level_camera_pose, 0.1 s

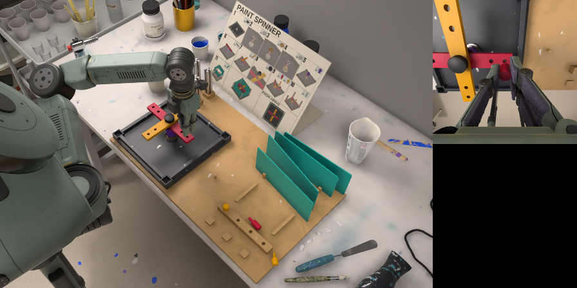R -97 1036 856, 0 100 0, 68 0 -73, 16. Camera 1195, -1 80 61, 100 1 0
R476759464500600500568500427016

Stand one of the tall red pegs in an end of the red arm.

R476760464500600500569500427009
